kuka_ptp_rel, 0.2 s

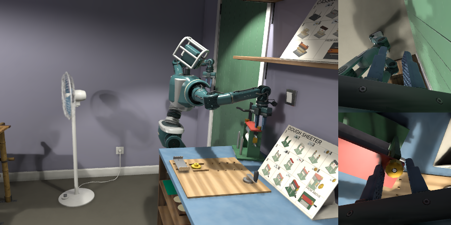R joints 85 97 -73 96 92 -102 158, 324 -567 208, 1 0 -100, 35 -94 0, 36. L joints -1 116 22 116 -57 96 92, 329 357 319, 0 0 -100, 86 -52 -1, 27. Torso joints 369. Base. Camera -511 -1954 630, 20 95 -23, 98 -20 4

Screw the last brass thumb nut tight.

R: PTP_REL {A1 -0.30, A2 0.01, A3 0.14, A4 -0.03, A5 0.03, A6 0.15, A7 -5.99}
